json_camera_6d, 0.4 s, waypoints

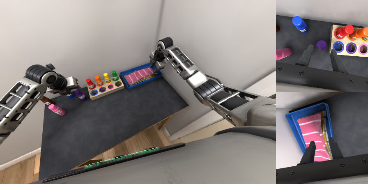R 107 -160 648, -12 33 93, 43 87 -25, 36. L -364 -11 526, -13 23 97, 94 -28 20, 46. Base. Head -12 55. Camera 1313, 0 -57 -82
{"right": {"position": [0.107, -0.160, 0.648], "rotation": [0.897, -0.366, 0.249, 0.425, 0.869, -0.254], "gripper": 0.036}, "left": {"position": [-0.364, -0.011, 0.526], "rotation": [-0.317, -0.932, 0.175, 0.939, -0.283, 0.195], "gripper": 0.046}, "base": [0.000, 0.000, 0.000], "head": [-0.208, 0.960]}

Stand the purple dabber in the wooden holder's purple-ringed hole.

{"right": {"position": [0.107, -0.160, 0.648], "rotation": [0.897, -0.366, 0.249, 0.425, 0.869, -0.254], "gripper": 0.036}, "left": {"position": [-0.371, 0.001, 0.573], "rotation": [-0.318, -0.932, 0.175, 0.939, -0.283, 0.197], "gripper": 0.046}, "base": [0.000, 0.000, 0.000], "head": [-0.209, 0.960]}
